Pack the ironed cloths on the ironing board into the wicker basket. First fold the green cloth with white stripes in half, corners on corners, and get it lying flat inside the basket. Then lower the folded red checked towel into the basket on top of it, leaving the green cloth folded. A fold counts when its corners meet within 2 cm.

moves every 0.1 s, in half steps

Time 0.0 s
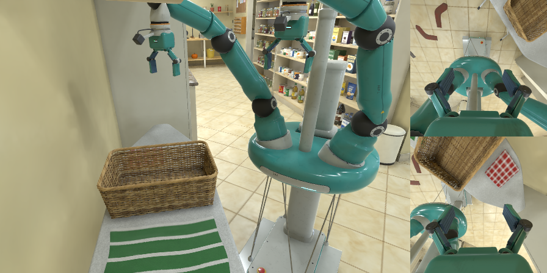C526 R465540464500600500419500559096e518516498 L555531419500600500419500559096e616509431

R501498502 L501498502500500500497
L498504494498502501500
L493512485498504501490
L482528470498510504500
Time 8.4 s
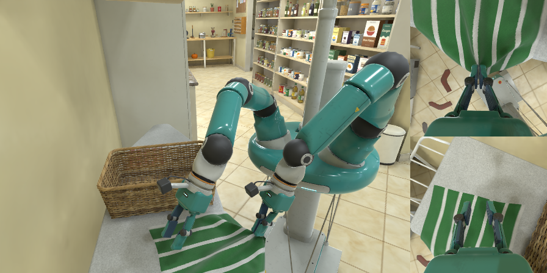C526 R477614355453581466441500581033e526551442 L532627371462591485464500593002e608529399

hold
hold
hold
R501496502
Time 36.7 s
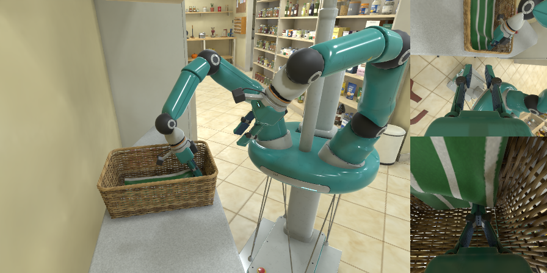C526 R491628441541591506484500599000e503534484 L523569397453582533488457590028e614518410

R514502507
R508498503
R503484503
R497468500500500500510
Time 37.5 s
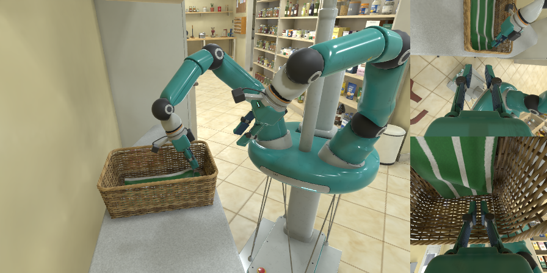C526 R486614440537593506484500599013e506530486 L522569397453582533488457590028e614518410

R464440486498500510500
R468446488498500510512
R477460491499500508500
R485472495
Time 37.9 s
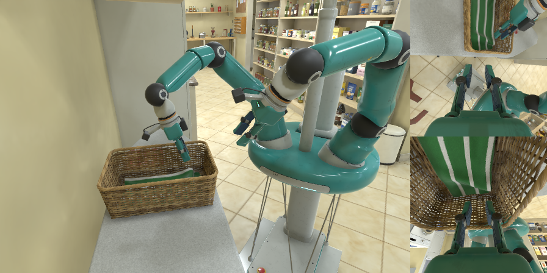C526 R480604437531595505484500599030e508528485 L522569397453582533488457590028e614518410

R493486498
hold
hold
R504506502500500500497
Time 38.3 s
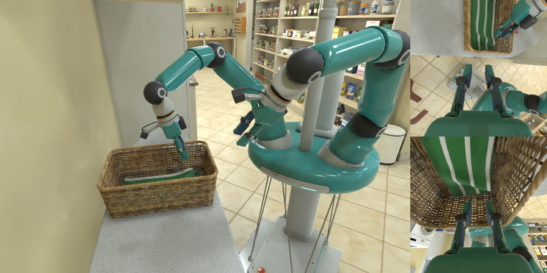C526 R479604437531595505484500599030e508528485 L522569397453582533488457590028e614518410

R510514505500500497486
R515528508500500494500
R522540510501500492479
R525546510501500492500
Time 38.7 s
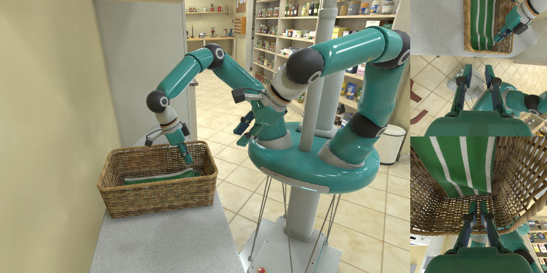C526 R483611438535593506484500599004e507529485 L522569397453582533488457590028e614518410

R525548510501500492493
R519544510502500493500
R514540507500500494500
R508536503500500497500
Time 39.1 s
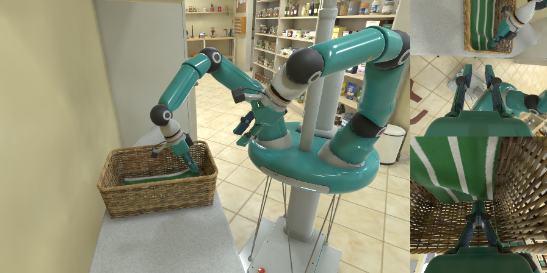C526 R487622440540591506484500599000e504532484 L522569397453582533488457590028e614518410

R505532503
R504530502
R501526502
R501518502
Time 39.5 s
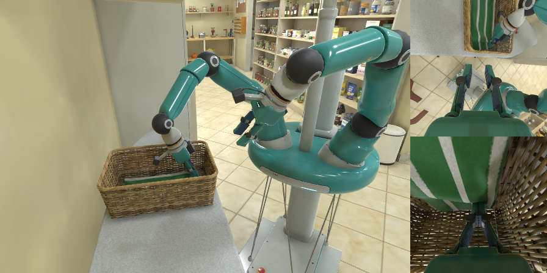C526 R487628440540591507484500599000e502535483 L522569397453582533488457590028e614518410

R501510502
R504508502
R507508502
R514508504
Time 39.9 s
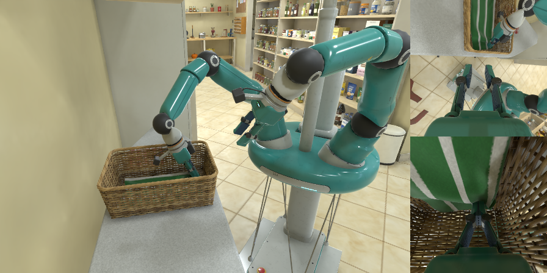C526 R488628440539592506484500599000e503535483 L522569397453582533488457590028e614518410

R520508504
R520508504
R517508504
R515508505
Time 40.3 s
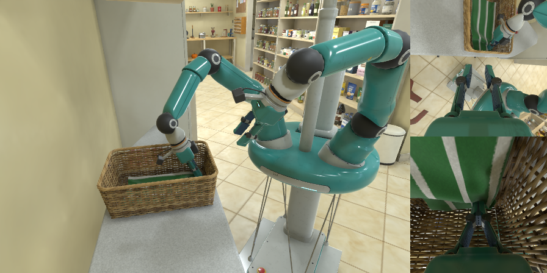C526 R490628441539592506484500599000e504534483 L522569397453582533488457590028e614518410

R511506504
R508496503
R505484503500500497510
R496466501500500500507
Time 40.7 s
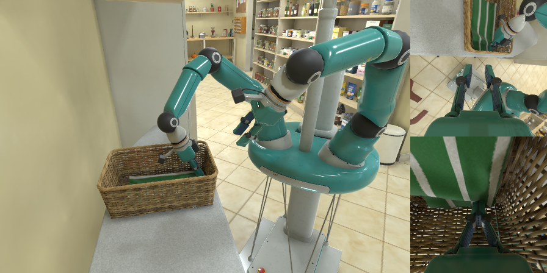C526 R491626441540591507484500599000e504532484 L522569397453582533488457590028e614518410

R486450499498500504515
R476442500499500508500
R466440500499500511516
R460440500498500513500
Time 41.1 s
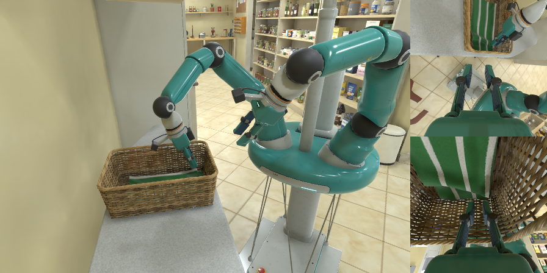C526 R485614441533594506484500599023e507528487 L522569397453582533488457590028e614518410

R459440501498500513520
R460442500499500511500
R465446499498500510508
R474460501498500507500
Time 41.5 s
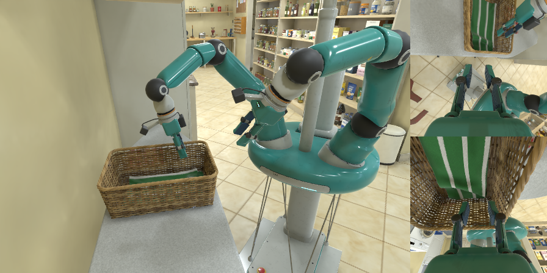C526 R476602441526597504484500599040e509526488 L522569397453582533488457590028e614518410

R483474502500500506500
R493488501
hold
R501498502
hold
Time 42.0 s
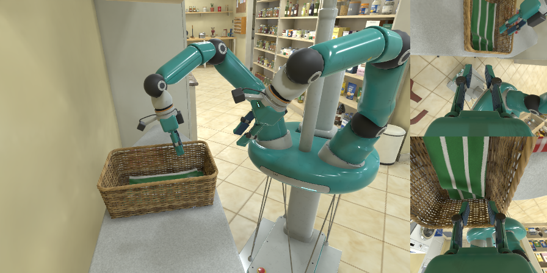C526 R475600441524597504484500599040e509525489 L522569397453582533488457590028e614518410

R500498500498500501503
R489504494500500506500
R474510485499500511508
R451522474497500518500
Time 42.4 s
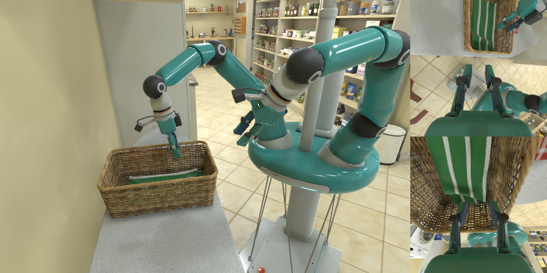C526 R471602438518598503484500599048e509526487 L522569397453582533488457590028e614518410

R432530464494500526506
R422536459493500532500
R418538457495500534505
R425542459496500530500
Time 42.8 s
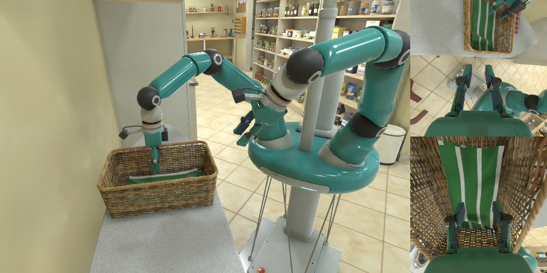C526 R454611429496600500484500599058e505533481 L522569397453582532488457590028e614518410

R435546464497500524500
R448550474496500517500
R460552482
R474550488
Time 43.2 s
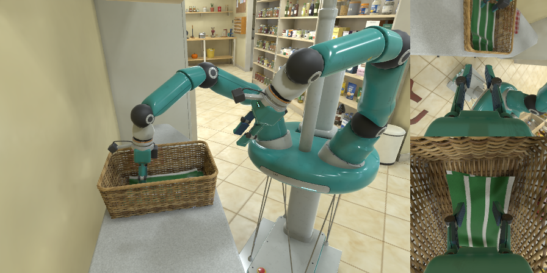C526 R443622424487599498484500599058e500544474 L522569397453582533488457590028e614518410

R486546493
R493534498
R498524501
R500512500
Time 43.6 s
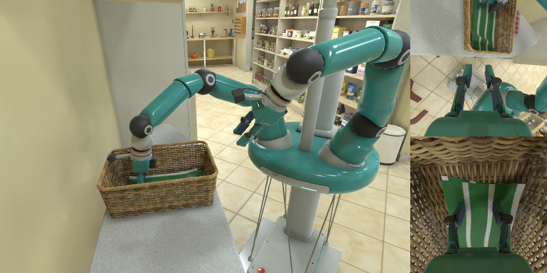C526 R441629423486599498484500599058e498549472 L522569397453582533488457590028e614518410

R499508498
R493508498500498500500
R488508495500496500500
R482508494500496500500
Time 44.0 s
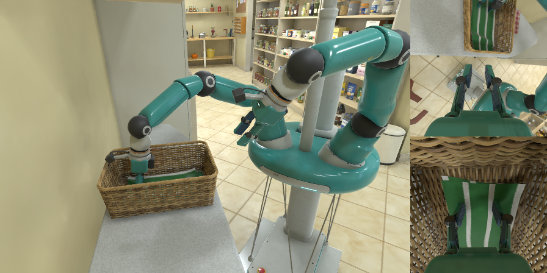C526 R440629422486599497483500598058e498551471 L523569397453582533488457590028e614518410

R479508494500496500500
R479508494500496500500
R481508493500496500500
R486508496
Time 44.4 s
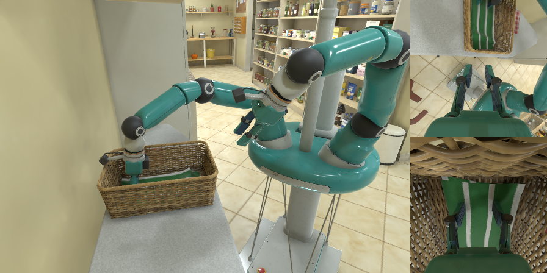C526 R436629420486599497480500598058e496557469 L523569397453582533488457590028e614518410

R490504498500498500500
R494496500
R498484501
R503464503500500500500
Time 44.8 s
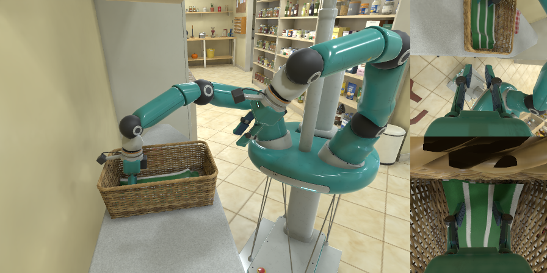C526 R435627420487599497479500598058e496558468 L522569397453582533488457590028e614518410

R510448505502500499503
R523442514502500493500
R538442523502502487505
R552440532503504485500
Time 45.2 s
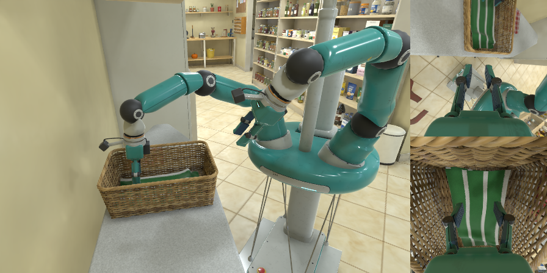C526 R441615424493600499480500598063e498550471 L522569397453582533488457590028e614518410

R562440539503504482503
R568440542503504479500
R566440543504502478503
R564442540506502479500
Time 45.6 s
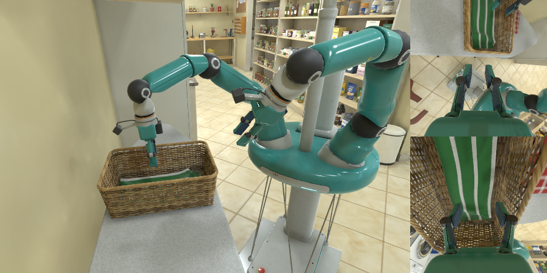C526 R455602433507600501483500598070e503537479 L522569397453582533488457590028e614518410

R557448535504504480500
R544460526503502485500
R529474518502502490500
R513486509
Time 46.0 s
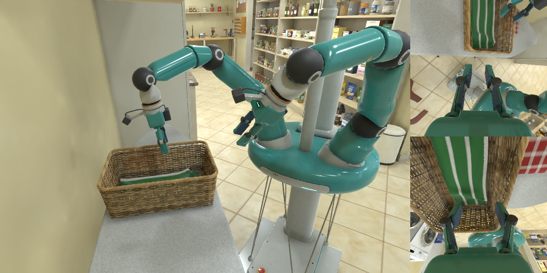C526 R463595438516599503485500599070e506530484 L522569397453582533488457590028e614518410

R505494503500500497500
hold
hold
R513506502502500496491
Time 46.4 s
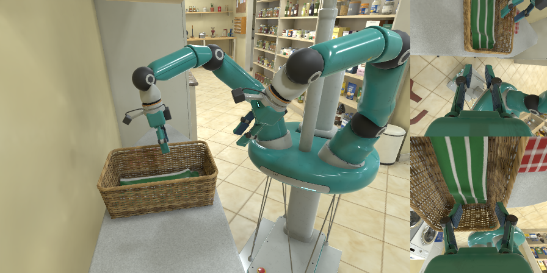C526 R464595438517598503484500599070e506530484 L522569397453582533488457590028e614518410

R528518505501500492464
R549532505501500486500
R568544508504500480460
R574552510503500479460
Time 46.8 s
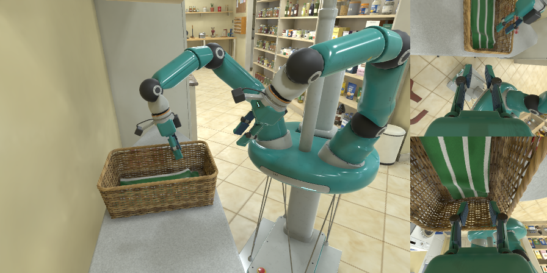C526 R476604439529596505484500599038e507529486 L522569397453582533488457590028e614518410

R573556508503500479460
R559558507503500485469
R542558506502500490500
R526552506
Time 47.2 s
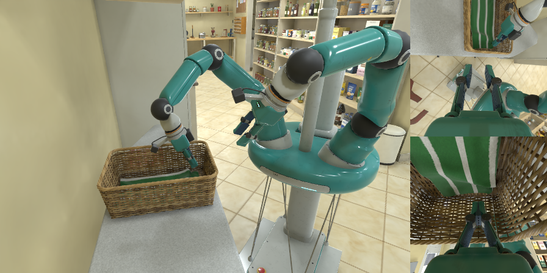C526 R487617440539592507484499599000e506530485 L522569397453582533488457590028e614518410

R517546504
R508540503
R503536503
R500528500
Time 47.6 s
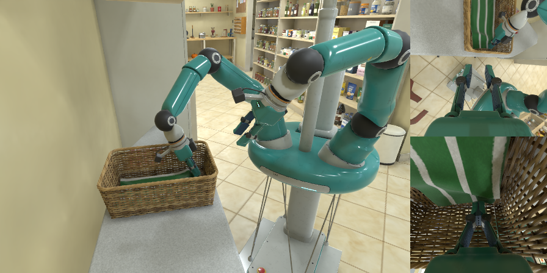C526 R489627440539592506484500599000e504533484 L522569397453582533488457590028e614518410

R500520500
R501512502
R504506502
R507506502
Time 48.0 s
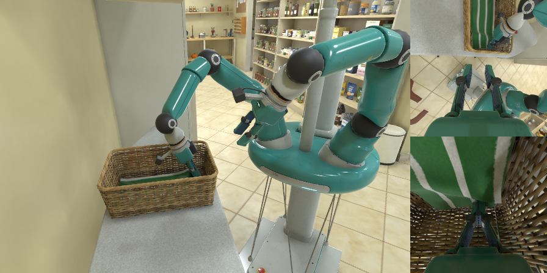C526 R489628440538592506484500599000e503534483 L523569397453582533488457590028e614518410

R511506504
R517506504
R517506504
R514506504
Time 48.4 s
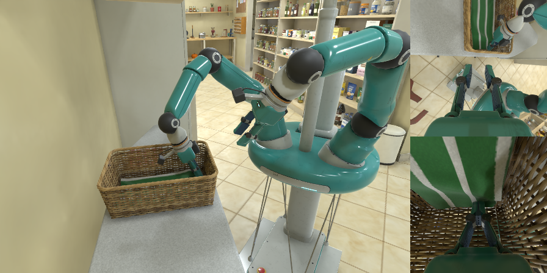C526 R491628441538592506484500599000e504533484 L523569397453582533488457590028e614518410

R510504502
R507494502
R504482502500500500510
R496464501498500501508
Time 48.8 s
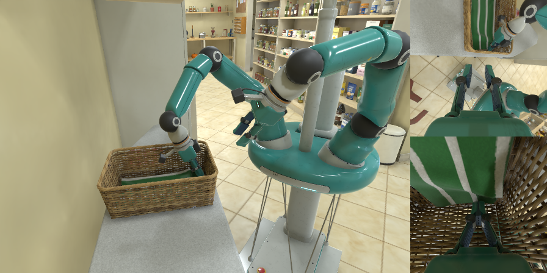C526 R492626441538592506484500599000e505531484 L522569397453582533488457590028e614518410

R487448500498500504519
R475442498500500506500
R465440496499500508529
R461440497498500510500
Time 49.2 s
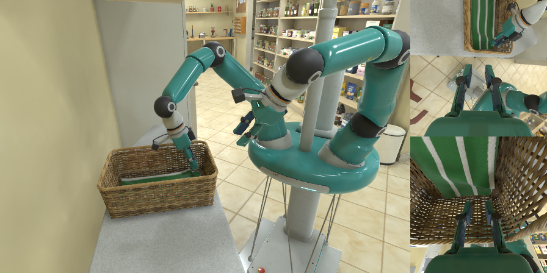C526 R485614440533594505485500599033e508528487 L522569397453582533488457590028e614518410

R461438497498500513517
R462440499499500511500
R465446499498500510512
R475460498498500507500
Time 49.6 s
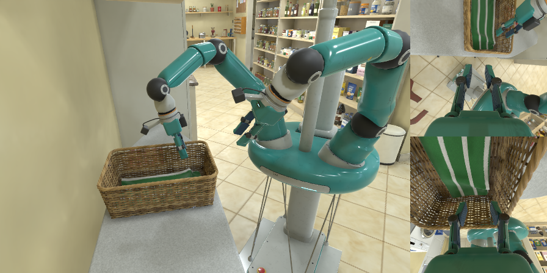C526 R477602440525597504485500599050e510525488 L522569397453582533488457590028e614518410

R484474500500500506500
R493486501
hold
hold
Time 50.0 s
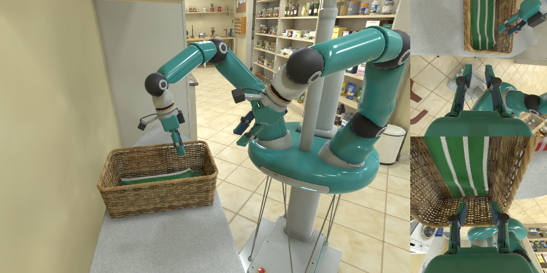C526 R476599440524597504485500599050e510525488 L522569397453582533488457590028e614518410

hold
R502502496501504502500
R503504492503508503500
R504508483502516506500
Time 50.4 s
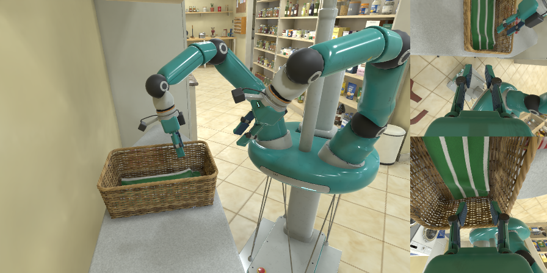C526 R476600438522597504489498599050e510525488 L522569397453582533488457590028e614518410

R504510478505522509503
R506514474506526510500
R505516472508530512500
R505516469508530512500
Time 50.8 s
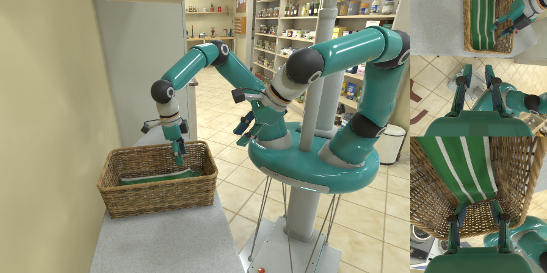C526 R477604432515599505511493599053e511526484 L522569397453582533488457590028e614518410

R505514469506530513500
R506514471506530513500
R506516474508530512500
R504516470505530512500
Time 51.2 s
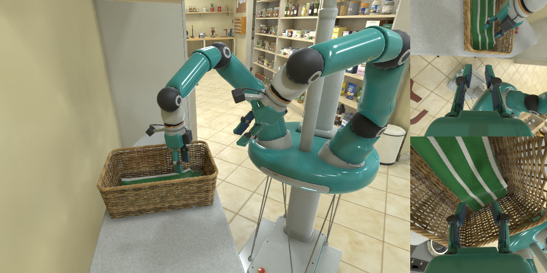C526 R478608425507599508534490593053e512528478 L522569397453582533488457590028e614518410

R505516469505530512503
R506514471508530512500
R506514471508528512500
R506514474506528510500
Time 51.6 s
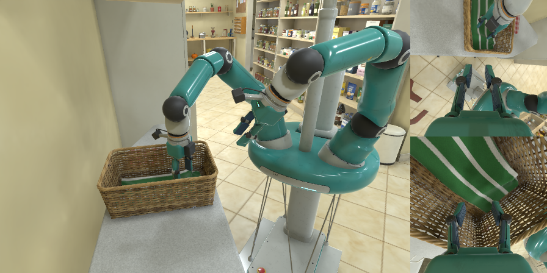C526 R479612418501599513555489583056e512531471 L522569397453582533488457590028e614518410

R504514478506526510500
R504508483504518507500
R504504489501510504500
R502500496500506503500
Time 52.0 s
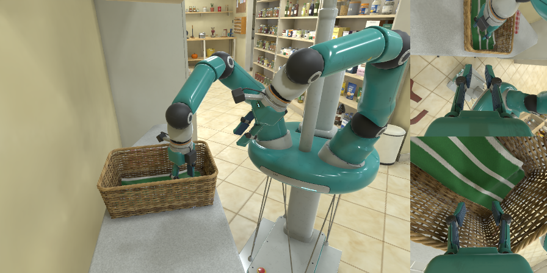C526 R480614415498599516566490575056e513534466 L522569397453582533488457590028e614518410

hold
hold
R501494504497494497500
R504492510495490494496
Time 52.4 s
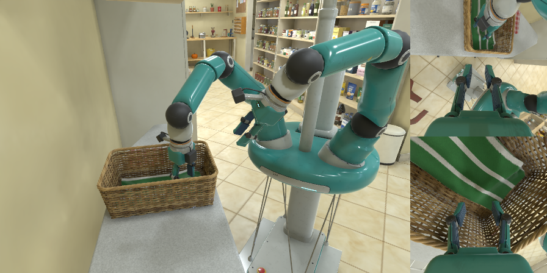C526 R480614415499599514564490576056e513534467 L522569397453582533488457590028e614518410

R503488519492484491500
R504484526488478486492
R506482529486474483500
R508484530486472483497
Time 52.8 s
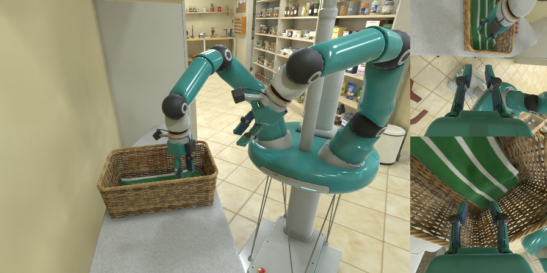C526 R481611421507600506548491587046e512530474 L522569397453582533488457590028e614518410

R506486532486472483500
R506490534486472483500
R505496536485472486500
R503500537482470489495
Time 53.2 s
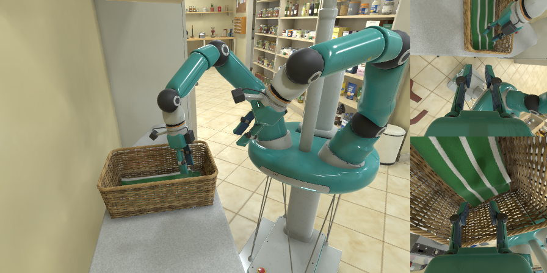C526 R482610428518598497527498596043e511526483 L522569397453582533488457590028e614518410

R504502539481470487500
R503500540481472487500
R503500540482472489500
R504502539482472489495
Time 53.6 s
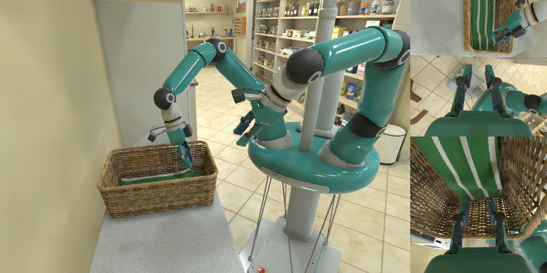C526 R483611437529595488506511599038e510525491 L522569397453582533488457590028e614518410

R505502536482472489500
R503502534485474489500
R502500527489480491500
R503498516493488495500
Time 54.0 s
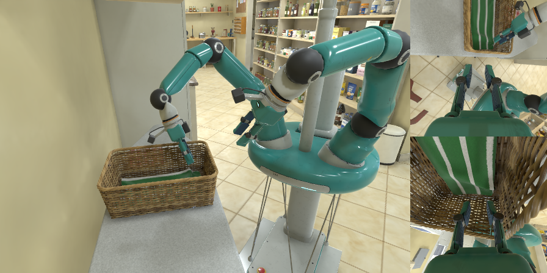C526 R483612443538591484490521597035e508525496 L522569397453582533488457590028e614518410

R501498507496494498500
hold
hold
R501498502
R501498502503500500500
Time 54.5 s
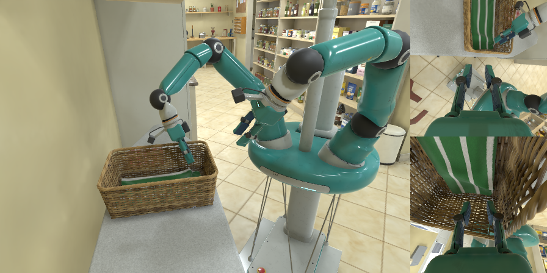C526 R483612444539591483489522597035e508525496 L522569397453582533488457590028e614518410

R498502501506500500500
R493506501511498501497
R486514502520496499500
R483520502527494501496
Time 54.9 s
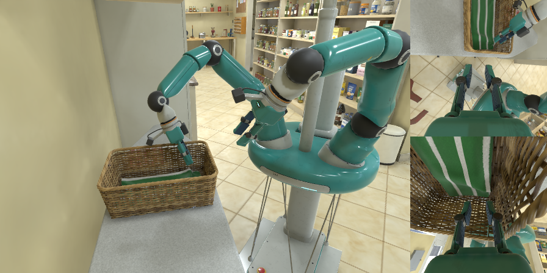C526 R481614444539592493487513598032e506528492 L522569397453582532488457590028e614518410

R480526501530494501500
R481528503528494499500
R487530503521496500500
R493532504511498501500
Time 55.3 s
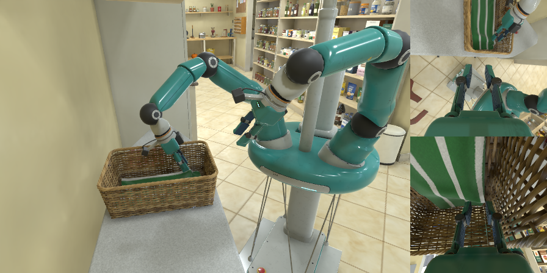C526 R477621444539591513483494598030e501537483 L522569397453582533488457590028e614518410

R495532504
R497530505
R498522504
R500512500500500500494
